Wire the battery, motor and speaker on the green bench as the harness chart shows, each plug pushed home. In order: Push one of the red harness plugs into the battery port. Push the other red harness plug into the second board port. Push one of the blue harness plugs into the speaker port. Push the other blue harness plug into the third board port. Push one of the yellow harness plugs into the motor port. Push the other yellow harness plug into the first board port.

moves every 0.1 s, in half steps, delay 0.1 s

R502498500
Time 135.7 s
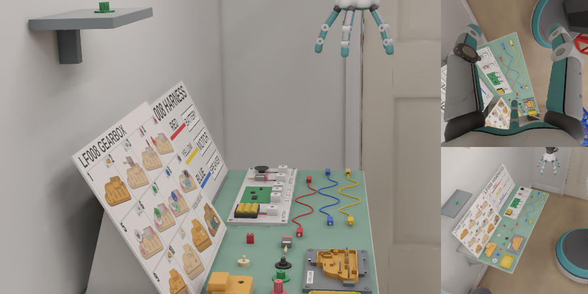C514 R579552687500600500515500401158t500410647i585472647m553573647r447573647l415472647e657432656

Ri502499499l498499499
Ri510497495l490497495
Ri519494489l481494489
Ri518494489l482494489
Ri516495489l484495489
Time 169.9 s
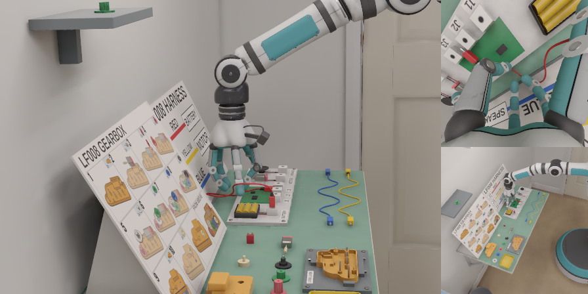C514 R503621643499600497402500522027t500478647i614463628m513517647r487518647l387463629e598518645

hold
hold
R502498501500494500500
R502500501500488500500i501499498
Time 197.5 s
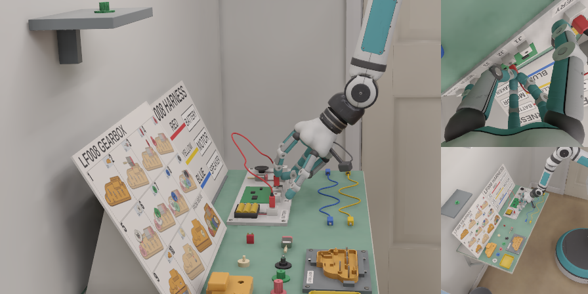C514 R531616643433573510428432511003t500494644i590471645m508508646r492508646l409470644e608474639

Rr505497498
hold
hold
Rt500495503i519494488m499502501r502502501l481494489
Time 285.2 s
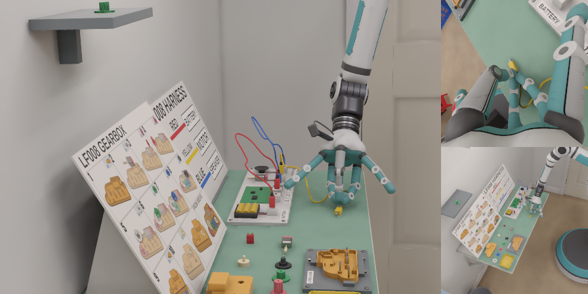C514 R559622621482577439522563574005t500490646i608465634m507508646r493508646l390464631e606478655

Ri505498495
R500498500i502499498
R502498501i502499498
R502502501
R502512501i504499496
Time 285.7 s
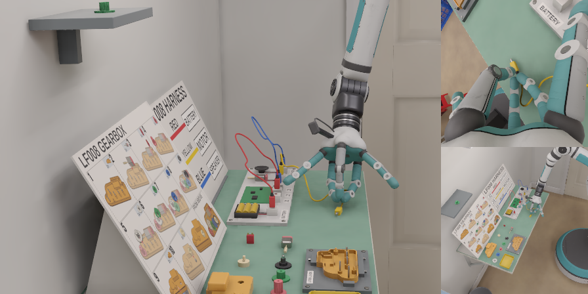C514 R560623621482577439522563574006t500489647i609464633m507509647r493509646l387464629e606478655

R502518500
R502520500
R502518501
R502510501
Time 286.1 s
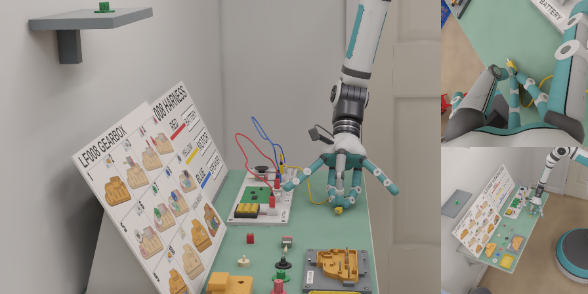C514 R560627621482577439522563574006t500489647i609464633m507508646r493508646l387464629e605482655

R502504501t500497500m501503501r499503501
Rt500493500m503507501r496507501
Rt500489500m506511501r494511501
Rt500491500m507513502r493513502
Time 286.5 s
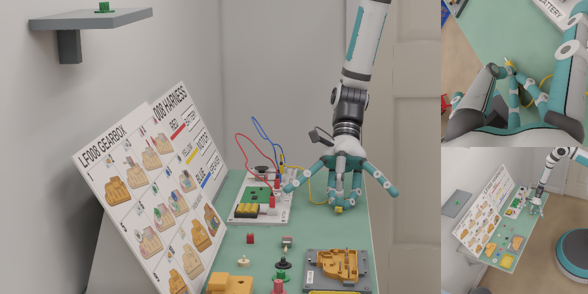C514 R559627621482577439522563574011t500483647i609464633m508508644r492509644l387464629e604482655

Rt500497500m507514503r493514503
R502504501m506514504r494513504
R502504501m506513504r494513505
R502500501m506513505r495513505
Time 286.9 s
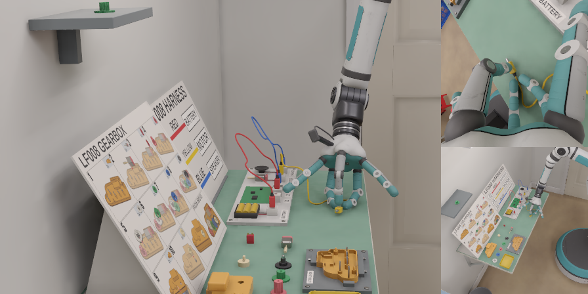C514 R559626621482577439522563574020t500480647i609464633m510513643r489513643l387464629e605482655

R504494501m506513506r495513506
R504484501m506513506r495513506
R504474501
R502464501m503507503
